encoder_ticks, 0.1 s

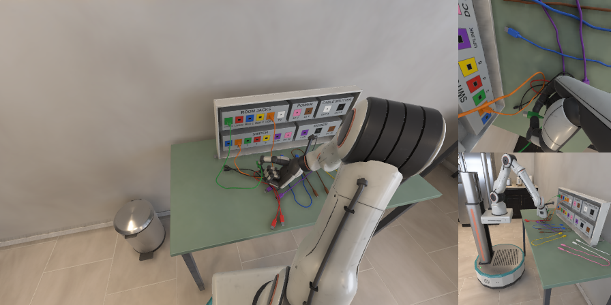R joints 32 24 118 37 74 20, 573 -31 102, 39 92 -7, 0 -8 -100, 0, tips 23 52 154, 26 80 157, 9 64 89, -15 61 79, -31 60 72. Torso joints 461. Base. Camera 22 147 731, 71 -7 -70, -10 -100 0
2414,2322,3390,2464,2887,2276,0,23,52,154,26,80,157,9,64,89,-15,61,79,-31,60,72,461,0,0,2048

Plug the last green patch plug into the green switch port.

2404,2381,3331,2476,2935,2271,0,28,78,140,32,55,140,9,64,89,-15,62,79,-31,60,72,461,0,0,2048
